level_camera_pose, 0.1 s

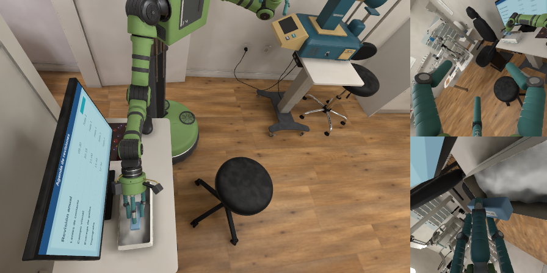R -102 778 145, 12 66 -74, -10 75 65, 35. L 315 342 789, -23 28 -93, -90 31 32, 102. Camera 1685, 15 84 52, 99 -17 0
R474695286512566426490575565035 L579585447477528407410531532102

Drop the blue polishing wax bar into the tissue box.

R473695282511565425491576564023
